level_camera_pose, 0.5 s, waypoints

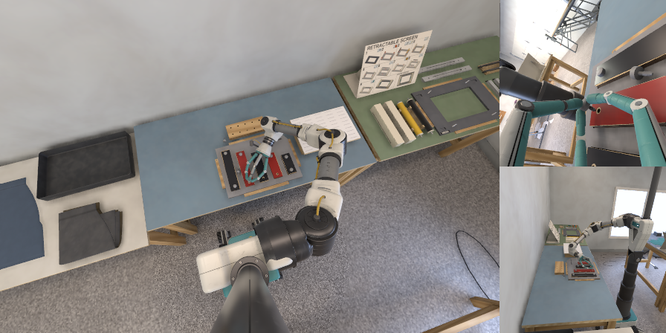R -4 1082 344, -45 33 -83, 14 95 30, 9, tips 0 -6 196, 14 5 199, -12 3 198. Base. Camera 1139, 0 93 36, 100 0 0
R499770336455533417514595530009t500500500i500500500m500500500 B500500500

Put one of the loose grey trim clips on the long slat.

R499773335454533418510594531000t500506498i478494492m522495491
